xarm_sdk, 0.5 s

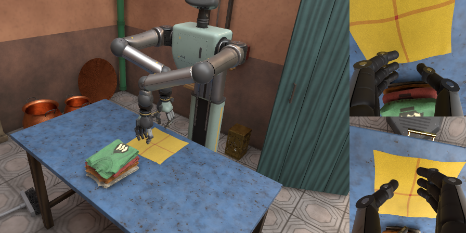R 323 -23 890, 0 0 -100, -23 97 0, 35, tips 0 -27 145, 23 25 146, 0 26 147, -23 25 147. L 516 15 890, -1 0 -100, 24 97 0, 33, tips 0 26 145, 23 -25 146, 0 -24 146, -23 -25 146. Base. Camera 1414 865 1716, -70 -52 -48, -62 78 6
right.set_servo_cartesian([322.7, -23.3, 890.0, -180.0, 0.0, -166.6])
right.set_gripper_position(235)
right.move_thumb(0.0, -27.0, 145.2)
right.move_index(23.0, 25.0, 146.3)
right.move_middle(0.0, 25.6, 147.1)
right.move_ring(-23.0, 25.3, 146.6)
left.set_servo_cartesian([516.2, 14.6, 889.8, -179.9, -0.4, 165.9])
left.set_gripper_position(221)
left.move_thumb(0.0, 26.2, 144.9)
left.move_index(23.0, -25.1, 146.2)
left.move_middle(0.0, -24.3, 146.3)
left.move_ring(-23.0, -24.7, 146.3)
base.move(0.0, 0.0, 0.0)

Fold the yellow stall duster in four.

right.set_servo_cartesian([312.6, -6.7, 868.4, -181.0, 0.0, -177.3])
right.set_gripper_position(233)
right.move_thumb(0.0, -26.9, 145.3)
right.move_index(23.0, 24.5, 146.0)
right.move_middle(0.0, 25.5, 147.1)
right.move_ring(-23.0, 24.7, 147.1)
left.set_servo_cartesian([520.5, 8.3, 869.0, -179.1, -0.5, 176.9])
left.set_gripper_position(226)
left.move_thumb(0.0, 26.3, 145.3)
left.move_index(23.0, -24.7, 146.3)
left.move_middle(0.0, -24.6, 146.3)
left.move_ring(-23.0, -25.1, 146.4)
